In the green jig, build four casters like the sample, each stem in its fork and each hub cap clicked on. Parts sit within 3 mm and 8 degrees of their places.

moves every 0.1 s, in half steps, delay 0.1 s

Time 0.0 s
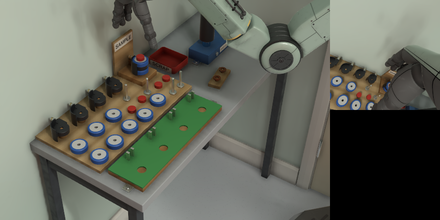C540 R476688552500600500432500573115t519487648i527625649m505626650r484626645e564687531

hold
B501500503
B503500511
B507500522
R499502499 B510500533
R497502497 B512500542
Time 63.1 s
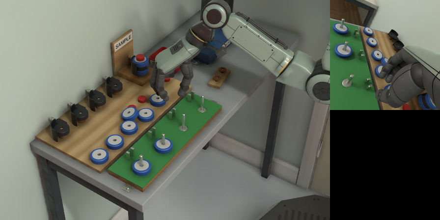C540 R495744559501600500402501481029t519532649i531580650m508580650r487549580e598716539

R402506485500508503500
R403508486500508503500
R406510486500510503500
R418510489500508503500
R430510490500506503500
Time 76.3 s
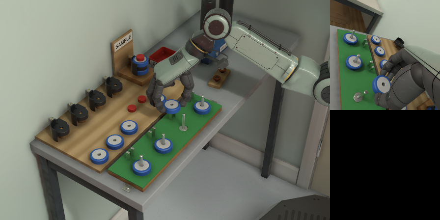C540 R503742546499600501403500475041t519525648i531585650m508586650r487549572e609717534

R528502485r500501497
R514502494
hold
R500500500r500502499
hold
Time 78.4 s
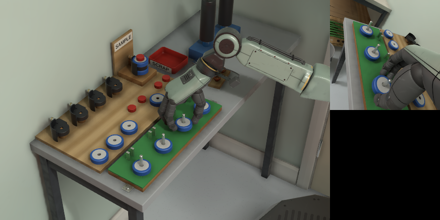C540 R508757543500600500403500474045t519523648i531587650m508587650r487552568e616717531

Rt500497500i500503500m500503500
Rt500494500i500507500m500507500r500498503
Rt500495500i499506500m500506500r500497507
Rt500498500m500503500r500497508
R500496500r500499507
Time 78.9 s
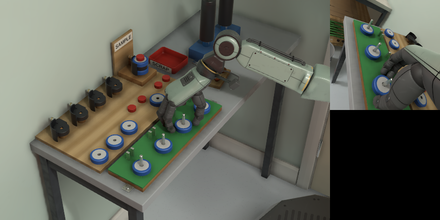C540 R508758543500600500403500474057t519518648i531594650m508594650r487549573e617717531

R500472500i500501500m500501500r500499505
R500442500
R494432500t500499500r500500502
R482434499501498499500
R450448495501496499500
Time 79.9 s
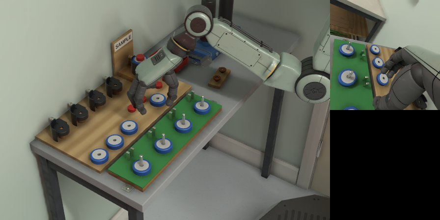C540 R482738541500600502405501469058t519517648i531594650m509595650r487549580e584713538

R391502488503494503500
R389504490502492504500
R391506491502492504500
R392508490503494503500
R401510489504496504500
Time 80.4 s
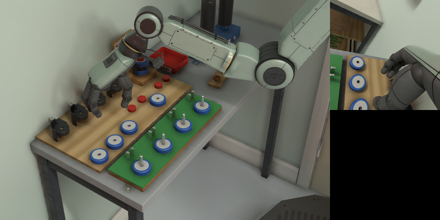C540 R452739538500600504407501462058t519517648i531595650m509595650r487549580e558701540

R409510492503496506500
R419510493502494504500
R426512494
R433514495502498504500
R449514496502498504500
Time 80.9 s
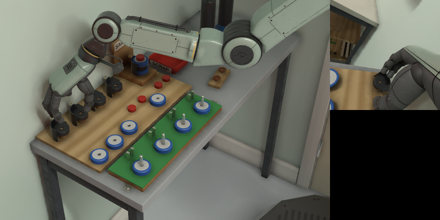C540 R428742536499600506409501459058t519517648i531595650m509595650r487549580e538685540

R465512497
R483508498
hold
R501502501
hold
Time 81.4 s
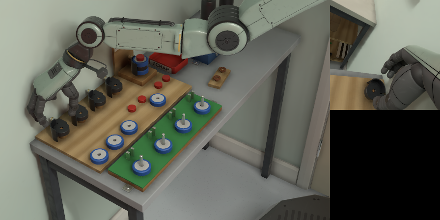C540 R421744535497600507409500458058t519517648i531595650m509595650r487549580e534680540

hold
hold
R500520500
R501540501
R501546501
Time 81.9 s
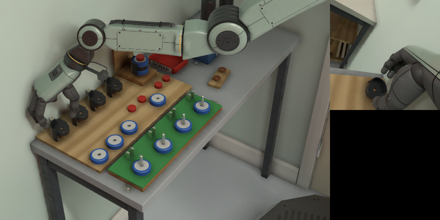C540 R422749536497600507409500458058t519517648i531595650m509595650r487549580e533679541

R499540501
R500526500
R500514500t500502500i500499500m500498500
R500508500t500505500i500495500m500495500
R500504500m500495500
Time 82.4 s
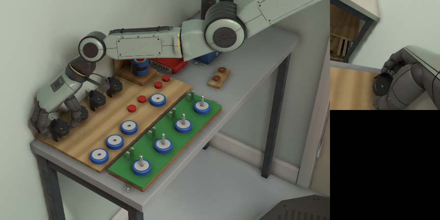C540 R421755536497600507409500458055t519519649i531593650m508593650r487549580e532677541

Rt500504500i500496500m500494500
Rt500504500i500496500m500494500
Ri500496500m500494500
Rt500499500i500496500m500500499
R500496500t501506499i500498499m500496498r500500499
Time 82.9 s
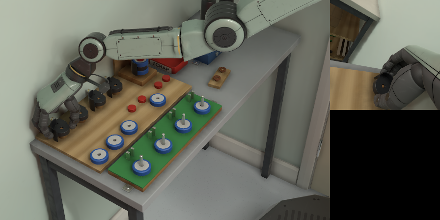C540 R421756536497600507409500458046t519522649i531588650m508588651r487549580e532677541

R501476501t501514498i499495499m499493498r500500496
R504456498t502520496i499493498m499490497
R519460488i499492499r500500496
R537472477t501519496i499491498m500489497r500500497
R546480474i499491499r500500497
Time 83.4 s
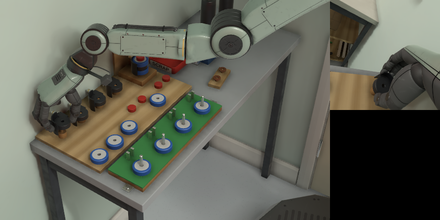C540 R426747533497600507409500458043t520525648i530588650m508587650r487549574e539686539

R553480467r500500497
R562484460r500501497
R572486455
R582488450t500518496r500501497
R587490447
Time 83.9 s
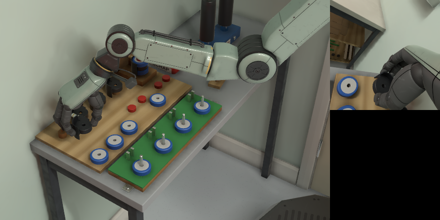C540 R444743522496600507409499458043t520525648i530587650m508587650r487550570e556701534

R589494446
R587496445r500502498
R587498445
R583500449
R575504455
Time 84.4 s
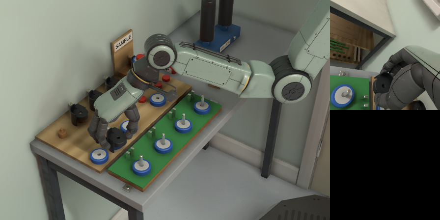C540 R468741507496600507409499458043t520525648i530587650m508586650r487552567e577711529

R560506463
R542508473
R525508485
hold
R501502499499498499500
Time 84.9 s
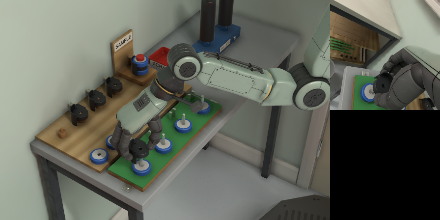C540 R478743501497600507409500458043t520525648i530587650m508586650r487552567e586714528

hold
hold
R500506500
R500512500
R500516500
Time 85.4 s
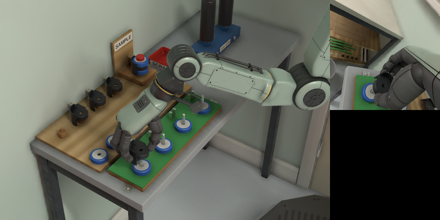C540 R478745501497600506410500457043t520525648i530587650m508586650r487552567e586714528

R500516500
R500510500
hold
hold
R501514501
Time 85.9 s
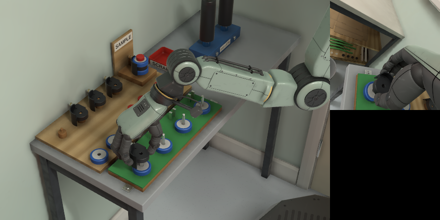C540 R478747501497600506410500457043t520524648i530587650m508586650r487552567e587714528

R500526500t499514498i499493499m500493499
R500530500t500505500i500498500m500497500
R501526499t500499500i500501500m500500499
R500520500m500500499
R500510500t501500500i500501500m500501500
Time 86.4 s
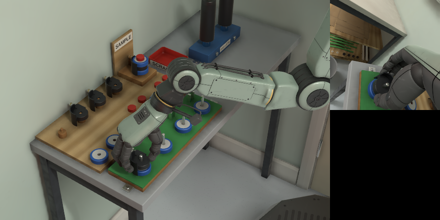C540 R478754501497600506410500457046t519522649i531588650m508588650r487552567e588714529

R500504500t501500500i500501500m500501500
Rt500498500i500503500m500503500
Rt500494500i500506500m500507500r500498504
Rm500506500r500497507
Rt500497500r500497508
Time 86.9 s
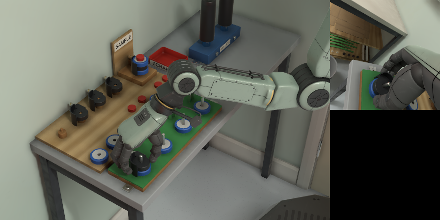C540 R478755501497600506410500457057t519518649i531594650m508594650r487550571e588714529

R501490501r500499507
R501466501t500501500r500500505
R497450503r500500504
R490452510
R477464525
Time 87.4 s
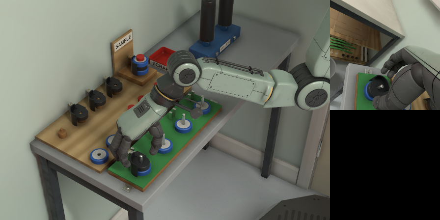C540 R478746502497600506410500457058t519518649i531595650m508595650r487548579e586714528

R456476547
R443486561
R436492572
R433494575
R433496575
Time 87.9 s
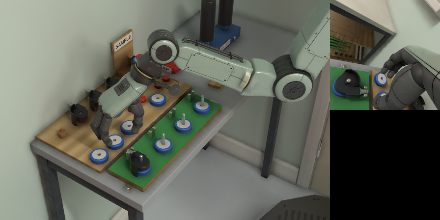C540 R462742519497600506410500457058t519518649i531595650m508595650r487548580e571709533

R435498573
R432500573
R432500573
R435502573
R439504569
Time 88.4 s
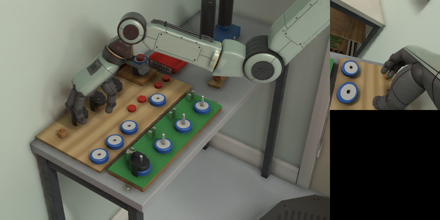C540 R444742540498600506410501457058t519518649i531595650m508595650r487548580e554698541

R447506560
R456506547501502501500
R470508532
R482508519
hold
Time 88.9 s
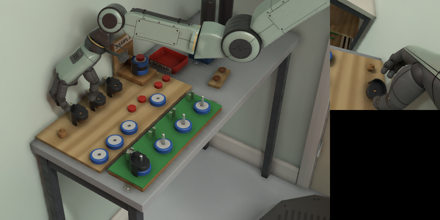C540 R433744552498600506409501458058t519518649i531595650m508595650r487548580e544689548

R500502500
hold
hold
R500520500
R500538500
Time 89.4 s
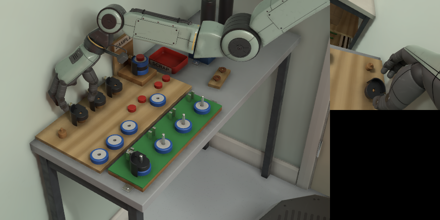C540 R433746552497600506409500458058t519518649i531595650m508595650r487548580e544689547

R503544500
R503540500
R501528501
R500514500t500502500i500498500m500498500
R500506500t500505500i500495500m500495500
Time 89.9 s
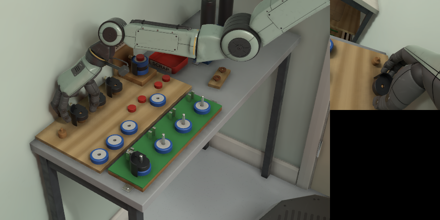C540 R433755552497600506409500458057t519518649i531594650m508595650r487548580e544689548

R500504500i500495500m500495500
R500502500t500504500i500495500m500495500
Rt500504500i500495500m500495500
Rt500504500i500498500m500495500
Rt500500499m500499500
R500496500t500507499i500496499m500497499r500500498
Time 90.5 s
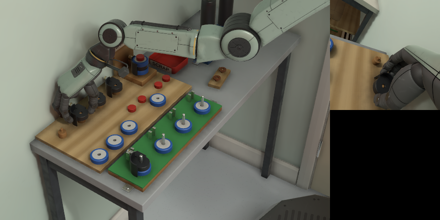C540 R433755552497600506409500458046t520523649i531589650m508588650r487548580e544689548

R500476500t501514497i499492498m500493497r500500496
R506456497t501519497i499490498m500490497
R526456486r500500496
R550468476t502519497i499490499r500500497
R564476467r500500497
